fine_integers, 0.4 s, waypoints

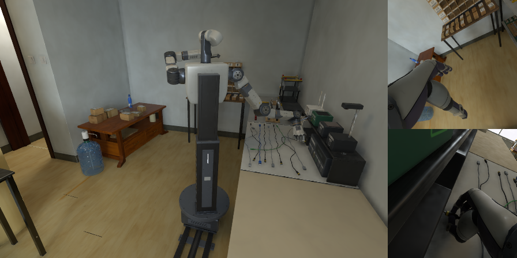R -33 -780 17, -12 -31 -94, -93 36 0, 0, tips 18 36 107, 18 56 109, 7 45 62, -11 43 55, -22 42 50. L 517 -70 481, 0 0 -100, -100 0 0, 96, tips 15 12 123, 21 -106 124, 4 -106 125, -13 -107 122, -28 -104 102. Base. Camera -1368 170 719, 92 -5 -39, -6 -100 -1
-3314,-78019,1661,16084,-23536,2724,0,1761,3609,10658,1842,5583,10901,660,4547,6161,-1060,4348,5528,-2219,4221,5011,51683,-7030,48081,22218,-22184,18,9600,1501,1197,12309,2112,-10564,12424,398,-10617,12530,-1257,-10691,12154,-2816,-10435,10223,0,0,0

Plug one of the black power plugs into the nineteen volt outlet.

-3363,-78181,1604,15951,-23531,2779,0,2363,6720,8057,2641,2686,8205,660,4546,6246,-1028,4363,5596,-2128,4221,5095,51650,-7147,48016,22225,-22191,9,9600,1501,1196,12309,2112,-10564,12424,398,-10617,12530,-1257,-10691,12154,-2816,-10435,10223,34,-25,1
